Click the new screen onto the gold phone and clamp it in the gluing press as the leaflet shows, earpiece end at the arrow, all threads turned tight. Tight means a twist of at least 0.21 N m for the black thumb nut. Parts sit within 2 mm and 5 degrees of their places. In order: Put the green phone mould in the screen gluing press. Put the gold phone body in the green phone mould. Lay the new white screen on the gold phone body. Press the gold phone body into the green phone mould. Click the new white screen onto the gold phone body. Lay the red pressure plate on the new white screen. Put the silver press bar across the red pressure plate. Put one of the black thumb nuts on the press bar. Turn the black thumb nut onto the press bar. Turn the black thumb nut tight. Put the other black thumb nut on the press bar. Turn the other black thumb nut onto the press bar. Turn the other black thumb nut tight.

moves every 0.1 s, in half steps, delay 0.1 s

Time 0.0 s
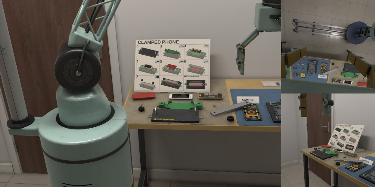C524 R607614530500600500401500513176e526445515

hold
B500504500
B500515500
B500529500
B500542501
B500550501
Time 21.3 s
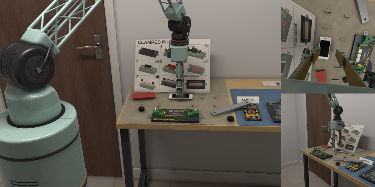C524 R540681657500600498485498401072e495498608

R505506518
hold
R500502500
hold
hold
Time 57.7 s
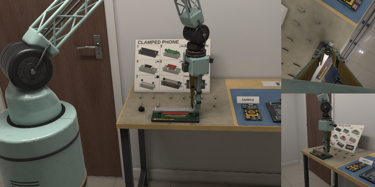C524 R553679605500600500517500401030e511488578

R500500500500580500500
R500500500500580500500
R500500500500578500500
R500500500500578500500
R500500500500580500500
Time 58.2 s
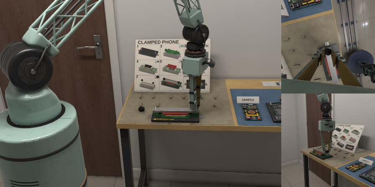C524 R553679606500600500445500416030e511488578

R500500500500580500500
R500500500500580500500
R500500500500580500500
R500500500500578500500
R500500500500578500500
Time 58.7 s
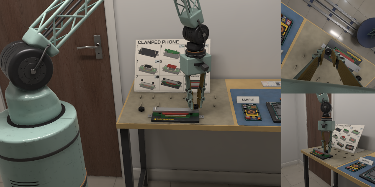C524 R553679606500600500403500477030e511488578

R500500500500580500500
R500500500500580500500
R500500500500580500500
R500500500501580499500
R500500500500580500500
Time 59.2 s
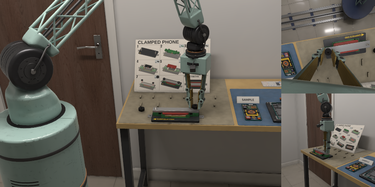C524 R553679606500600500413500550030e511488578

R500500500500578500500
R500500500500578500500
R500500500500580500500
R500500500500580500500
R500500500500580500500
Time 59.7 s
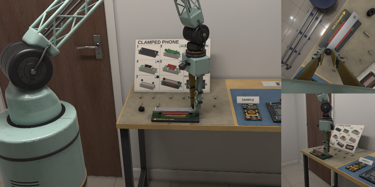C524 R553679606500600500471500596030e511488578

R500500500500580500500
R500500500500580500500
R500500500500580500500
R500500500500578500500
R500500500500578500500
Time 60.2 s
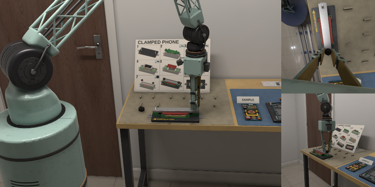C524 R553679605500600500545500589030e511488578

R500500500501580499500
R500500500500580500500
R500500500500580500500
R500500500501580499500
R500500500500580500500
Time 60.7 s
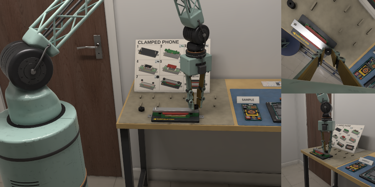C524 R553679605500600500594500534030e511488578

R500500500501580499500
R500500500501580499500
R500500500500578500500
R500500500500578500500
R500500500500572500500
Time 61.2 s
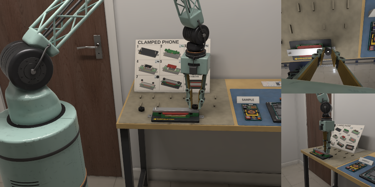C524 R553679605500600500592500461030e511488578

R500500500500554500500
R500500500500534500510
R500500500500516500508
hold
hold
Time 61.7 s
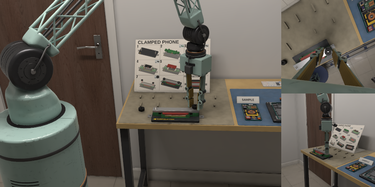C524 R553679605500600500572500430040e511488578

hold
R500500500500500500500
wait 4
R500500500500466500500
R500500500500432500500
R500500500500420500500
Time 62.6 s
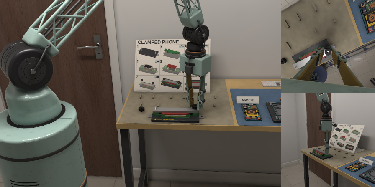C524 R553679605500600500578500438038e511488578

R501500501500418500500
R500500500500418500500
R500500500500420500500
R500500500500420500500
R500500500500420500500
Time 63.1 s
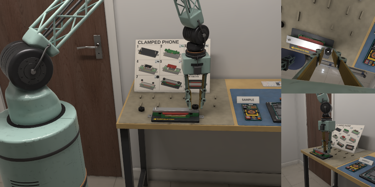C524 R553679605500600500600500510038e511488578

R500500500500420500500
R500500500500420500500
R500500500500420500500
R500500500500420500500
R500500500500420500500
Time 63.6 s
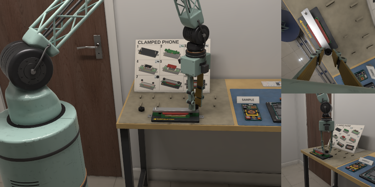C524 R553679606500600500565500576038e511488578

R500500500500420500500
R500500500500418500500
R500500500499418499500
R500500500499420499500
R500500500500420500500
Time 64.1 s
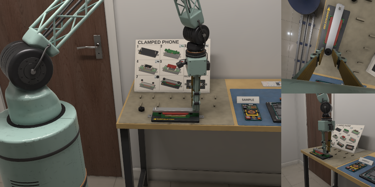C524 R553679605500600500494500600038e511488578

R500500500500420500500
R500500500500420500500
R499500501500420500500
R500500500500420500500
R500500500500420500500
